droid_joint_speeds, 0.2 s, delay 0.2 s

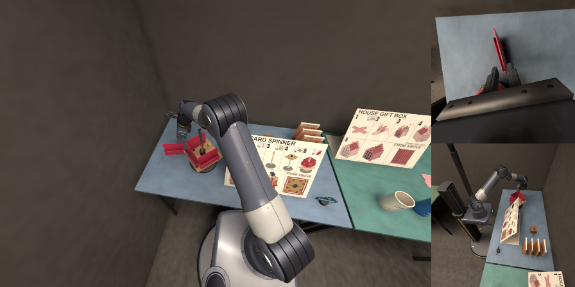R joints -40 60 57 25 56 101, 491 458 131, -10 37 -92, 96 28 0, 22. Torso joints 555. Base. Head 10 53. Camera 15 167 772, 59 10 -80, 17 -99 0

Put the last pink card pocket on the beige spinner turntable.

[-0.08, 0.27, -0.12, 0.04, -0.16, 0.01, 0.80, 0.000, 0.000, 0.000, 0.00, 0.00, 0.00]
